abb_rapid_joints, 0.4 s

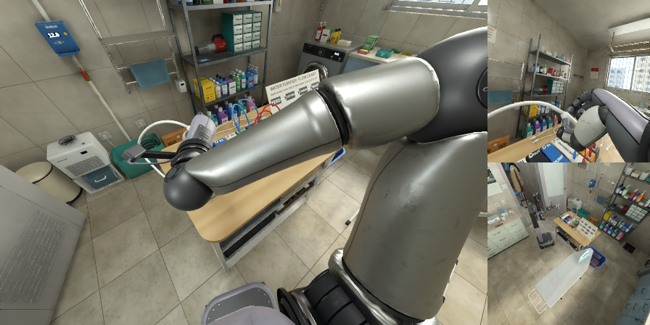R joints 154 22 58 132 57 86 -17, 473 -5 1137, 80 24 -55, 55 -67 50, 2, tips 13 28 90, 15 48 92, 6 38 53, -8 36 47. Torso joints 704. Base. Head -18 48. Camera 126 -25 1375, 64 -21 -74, -31 -95 0
MoveAbsJ [154.1,22.1,57.8,132.2,56.5,85.6,-16.6], vmax, fine, tool0;
g_MoveTo 2.3;
Set_thumb [13.4,27.8,90.0];
Set_index [15.3,47.8,92.3];
Set_middle [5.6,37.6,53.0];
Set_ring [-8.3,35.8,47.3];
Set_torso [703.6];
Set_base [0.0,0.0,0.0];
Set_head [-18.0,47.9];

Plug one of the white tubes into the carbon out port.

MoveAbsJ [152.6,40.3,56.0,137.0,33.9,70.0,-23.3], vmax, fine, tool0;
g_MoveTo 0.0;
Set_thumb [16.6,44.8,80.2];
Set_index [19.3,31.8,81.2];
Set_middle [5.6,37.8,53.5];
Set_ring [-8.2,35.4,47.6];
Set_base [0.0,-0.1,0.0];
Set_head [-18.1,47.9];
